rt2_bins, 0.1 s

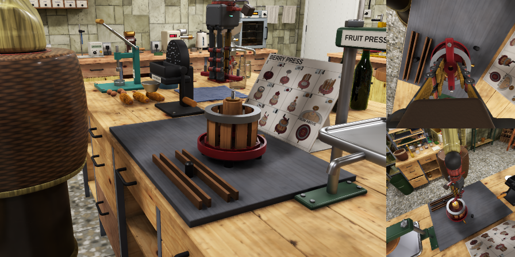R 517 -275 1082, 0 1 -100, 96 29 0, 30. Base. Camera -99 -1048 1234, 53 79 -31, 83 -56 0

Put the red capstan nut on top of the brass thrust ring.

0 130 119 125 128 128 132 255 128 128 128
